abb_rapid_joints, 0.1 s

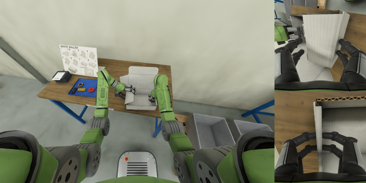R joints -5 4 44 62 125 142 41, 542 -156 35, 0 0 -100, 2 100 0, 5, tips 19 -10 130, 18 11 129, -18 11 129, -18 -10 130. L joints 3 12 33 70 163 146 46, 552 64 115, -1 -62 -78, 1 78 -62, 95, tips 19 57 146, 18 -55 147, -18 -55 147, -18 57 147. Torso joints 762. Base. Head 0 52. Camera 109 0 722, 61 0 -79, 0 -100 0
T_ROB_R: MoveAbsJ [-5.1,4.3,43.9,62.0,124.7,142.0,40.9], vmax, fine, tool0;
T_ROB_R: g_MoveTo 4.5;
T_ROB_R: Set_thumb [19.0,-9.8,129.7];
T_ROB_R: Set_index [18.4,10.7,129.2];
T_ROB_R: Set_middle [-18.4,10.8,129.4];
T_ROB_R: Set_ring [-18.4,-10.0,129.9];
T_ROB_L: MoveAbsJ [2.7,12.4,33.4,69.9,163.3,146.3,45.5], vmax, fine, tool0;
T_ROB_L: g_MoveTo 95.4;
T_ROB_L: Set_thumb [18.8,56.5,146.4];
T_ROB_L: Set_index [18.4,-54.9,146.9];
T_ROB_L: Set_middle [-18.4,-55.4,146.6];
T_ROB_L: Set_ring [-18.4,56.8,146.5];
Set_torso [762.5];
Set_base [0.0,0.0,0.0];
Set_head [0.0,51.9];

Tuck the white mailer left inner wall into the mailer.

T_ROB_R: MoveAbsJ [-5.3,4.3,44.0,61.9,124.8,141.7,41.4], vmax, fine, tool0;
T_ROB_R: g_MoveTo 0.0;
T_ROB_R: Set_thumb [18.1,4.2,120.3];
T_ROB_R: Set_index [17.4,-10.3,114.4];
T_ROB_R: Set_middle [-19.4,-12.1,111.6];
T_ROB_R: Set_ring [-19.4,14.2,110.9];
T_ROB_L: MoveAbsJ [2.6,12.6,33.2,70.1,163.4,146.5,45.7], vmax, fine, tool0;
T_ROB_L: g_MoveTo 93.8;
T_ROB_L: Set_thumb [17.8,54.5,147.3];
T_ROB_L: Set_index [18.4,-55.2,146.9];
T_ROB_L: Set_middle [-18.4,-55.1,146.5];
T_ROB_L: Set_ring [-18.4,55.7,146.7];
